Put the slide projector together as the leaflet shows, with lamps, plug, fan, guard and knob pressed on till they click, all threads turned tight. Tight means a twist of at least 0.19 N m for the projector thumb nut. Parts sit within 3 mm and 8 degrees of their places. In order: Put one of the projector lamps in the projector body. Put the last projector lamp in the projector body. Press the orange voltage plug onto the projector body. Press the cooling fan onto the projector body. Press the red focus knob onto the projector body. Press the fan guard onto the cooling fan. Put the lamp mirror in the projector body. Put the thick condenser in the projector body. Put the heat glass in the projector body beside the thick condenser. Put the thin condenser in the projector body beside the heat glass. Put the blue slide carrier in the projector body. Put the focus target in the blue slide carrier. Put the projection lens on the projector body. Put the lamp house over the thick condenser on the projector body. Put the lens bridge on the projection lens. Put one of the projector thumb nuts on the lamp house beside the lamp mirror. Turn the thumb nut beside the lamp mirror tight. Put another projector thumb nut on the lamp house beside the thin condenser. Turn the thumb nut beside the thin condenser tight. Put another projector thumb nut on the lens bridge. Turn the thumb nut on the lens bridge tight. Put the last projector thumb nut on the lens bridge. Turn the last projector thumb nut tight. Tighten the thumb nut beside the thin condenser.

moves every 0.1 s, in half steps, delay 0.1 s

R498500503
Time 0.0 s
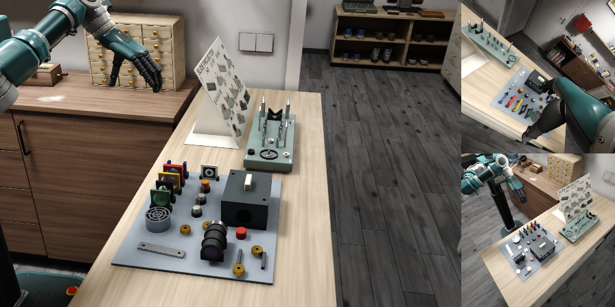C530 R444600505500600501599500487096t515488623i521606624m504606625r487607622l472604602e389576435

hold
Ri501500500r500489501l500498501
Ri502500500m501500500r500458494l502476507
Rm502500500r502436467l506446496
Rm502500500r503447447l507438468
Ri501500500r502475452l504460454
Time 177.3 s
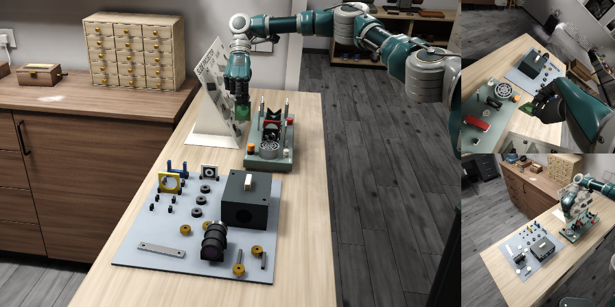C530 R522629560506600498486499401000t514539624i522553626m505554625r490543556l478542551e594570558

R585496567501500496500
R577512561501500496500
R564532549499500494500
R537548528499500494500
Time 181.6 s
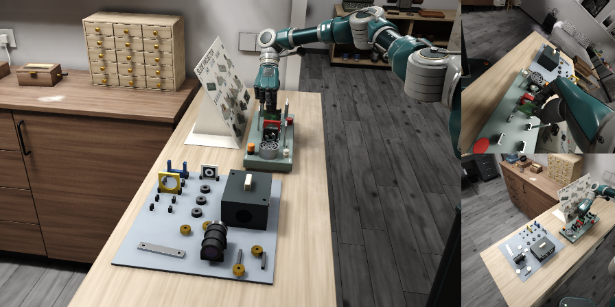C530 R540645574504600495481496402000t514539624i522553626m507554626r490543556l478542551e605575561

R506502495501500508500
R506502495501500508500
R506504495501500508500
R505504496
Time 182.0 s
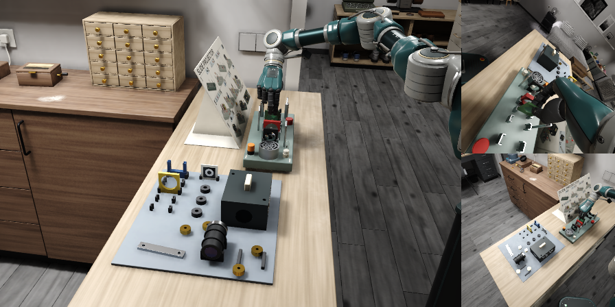C530 R541646574498600496481496402000t514539624i522553626m507554626r490543556l478542551e610576561

R502502497500500503500
hold
hold
hold
R501510496
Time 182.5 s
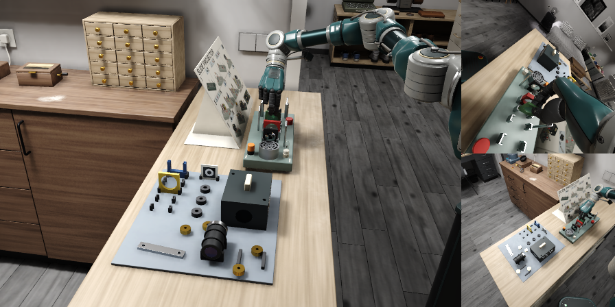C530 R542646574497600496481496402000t514539624i522553626m507554626r490543556l478542551e611576561

R501522496
R500524497
R500516497t503516494i499491496m499492496
R501508496t501505499i500497499m500497499
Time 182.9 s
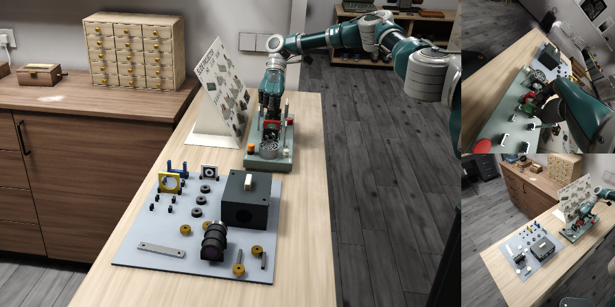C530 R542651574497600496480496402000t514539624i522553626m506554626r490543556l478542551e610578561

R501502496t500499500i500501500m500501500
Rt500499500i499501500
R500500497501500498500t500499500i499502500m500502500
Rt500498500i499502500m500503500
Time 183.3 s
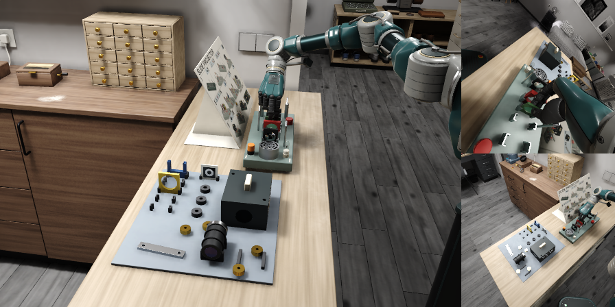C530 R542651574497600496481496402003t514536625i522555626m507555626r490543556l478542551e610578561

Rt500495500i500506500m500507500r500499501l500499501
Ri501505500m500507500r500500503l501498504
Rt501498500m500507500r500499504l500499503
Ri501502500m500506501r500497504l501498505
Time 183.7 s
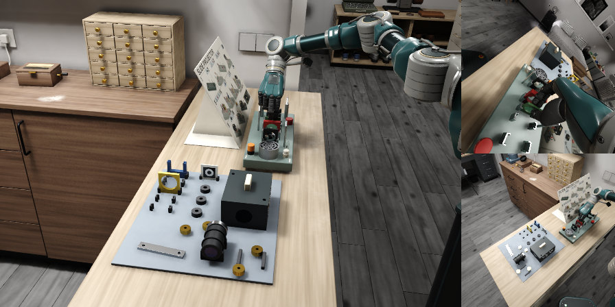C530 R542651574497600497480496402012t514532625i522560626m506559625r490542558l478541553e610578561

Rm500505501r500498506l500500503
R499498494i501500500l500500503
Rr500500504l500500502
R499498494
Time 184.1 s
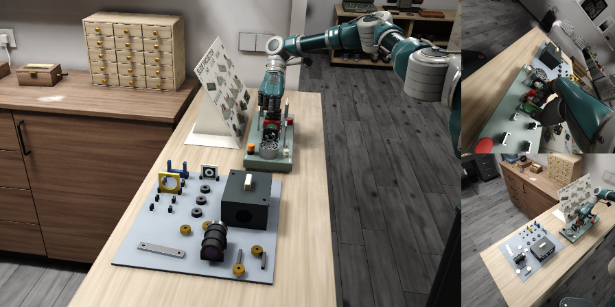C530 R542651574497600497480496402013t515533625i524561626m506561624r490540564l478540557e610578561

Rm500504502
Rr500500501l501500501
hold
R501496496
R501480496l500499501
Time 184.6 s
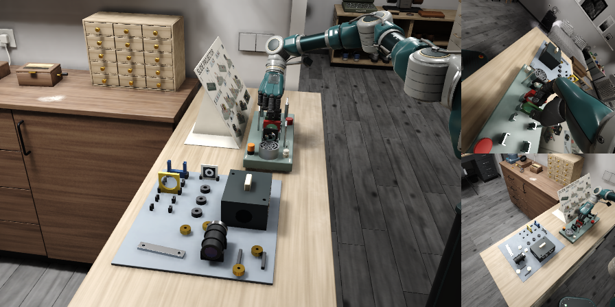C530 R542651574497600496481496402013t515533625i524560626m506562625r490540566l479540559e610578561

R498458493t500498500i500503500m500505502
R492438481t500497500i500504500m500502500e498474499
R481432465m500500499e498466496
R463452439
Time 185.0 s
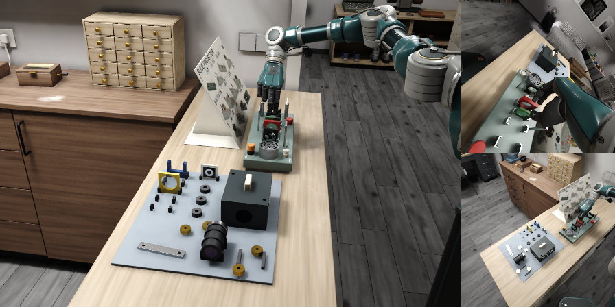C530 R540639571497600497481497402019t515530625i524564626m506566626r490540566l478539560e611572561

R448478417501498498500
R440496407
R440502404501500498500
R440504407501500498500
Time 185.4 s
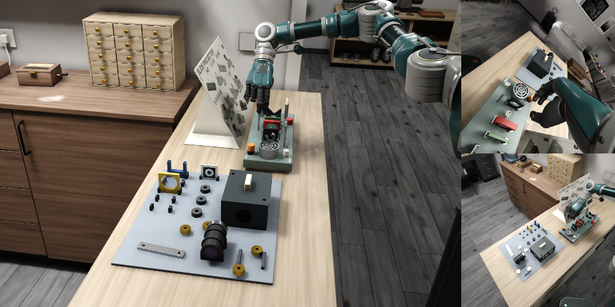C530 R528637553499600498481498402020t515530625i524564626m506565625r490540566l478539560e606571560

R436504409501498498500e439502491
R432506411e431504488
R430508414
R428508417502498501500
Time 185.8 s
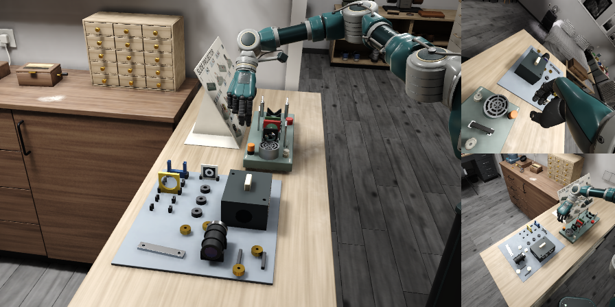C530 R513639534500600499482499402020t515530625i524564626m506565625r490540566l478539560e593571558

R427508421
R422508425
R418508430500500500500
R414510434
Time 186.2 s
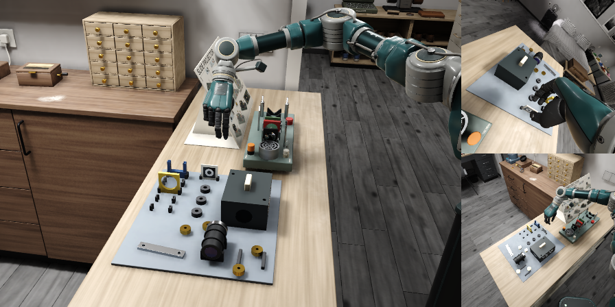C530 R496641518500600500483500401020t515530625i524564626m506565625r490540566l478539560e575576552

R413512439502498501500
R412512440
R414510442
R420514446
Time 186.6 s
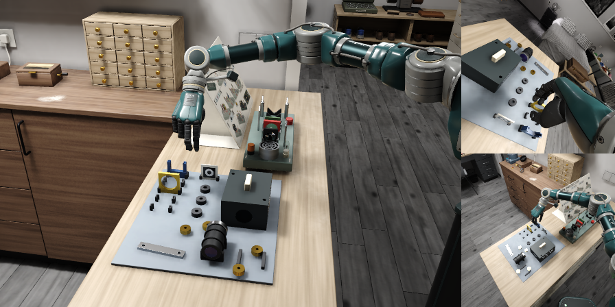C530 R474645504500600500484500401020t515530625i524564626m506565625r490540566l478539560e557584538

R430518454500498503500
R450526467
R472534481
R492530494
